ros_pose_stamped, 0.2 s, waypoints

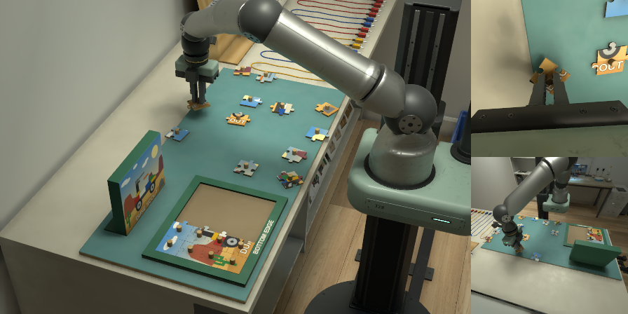R -134 -583 65, 0 0 -100, 1 100 0, 11. Camera 1342 67 1115, -74 -27 -62, -34 94 -1
pose: {position: {x: -0.1344, y: -0.5833, z: 0.0654}, orientation: {x: -0.007, y: -1.000, z: 0.001, w: 0.000}}
gripper: {position: 0.0106}

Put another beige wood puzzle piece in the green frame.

pose: {position: {x: -0.0994, y: -0.5597, z: 0.0741}, orientation: {x: 0.024, y: -1.000, z: 0.000, w: 0.000}}
gripper: {position: 0.0000}
